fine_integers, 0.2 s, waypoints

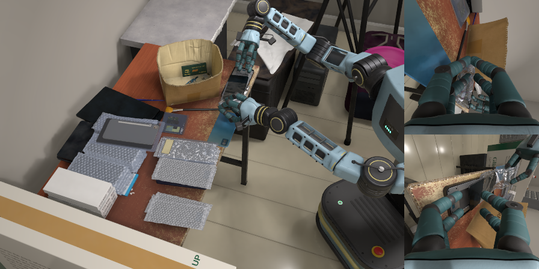R 395 -517 38, 56 57 -60, 42 43 80, 31, tips 19 -24 131, 19 23 131, -19 24 131, -19 -23 131. L 548 -351 61, 45 -85 -28, 3 -29 96, 0, tips 19 4 132, 19 -7 133, -19 -6 133, -19 10 133. Camera 990 575 1127, -23 -61 -76, -91 41 -5
39497,-51653,3764,9630,23550,11743,3080,1856,-2359,13125,1857,2341,13116,-1857,2361,13101,-1857,-2349,13099,54787,-35050,6054,18382,3521,4106,0,1865,369,13211,1857,-656,13305,-1857,-607,13275,-1857,1006,13279

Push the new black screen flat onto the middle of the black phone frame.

40406,-50989,4615,9546,23622,11831,3267,1857,-2536,13171,1857,2324,13128,-1857,2371,13095,-1857,-2519,13175,54810,-35073,6037,18286,3490,4049,0,1865,-997,12496,1857,1495,12140,-1857,1501,12132,-1857,-1155,12205
